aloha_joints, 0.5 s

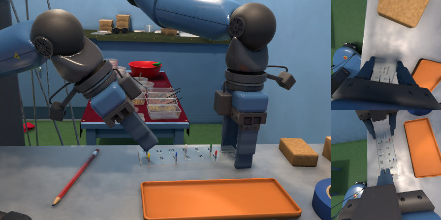R joints -6 1 107 23 -78 -37, 532 -86 42, 45 43 -79, 69 -72 0, 2. L joints -19 48 37 0 -85 -118, 655 19 15, 0 0 -100, 69 -73 0, 60. Torso joints 651. Camera 835 -508 276, -51 80 -32, 83 55 4
[-0.328, 0.844, 0.642, 0.003, -1.488, -2.054, 0.64, -0.097, 0.013, 1.876, 0.400, -1.356, -0.644, 0.02, 0.651]

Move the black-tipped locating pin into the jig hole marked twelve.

[-0.328, 0.850, 0.621, 0.004, -1.474, -2.051, 0.53, -0.096, 0.011, 1.849, 0.404, -1.333, -0.655, 0.00, 0.651]
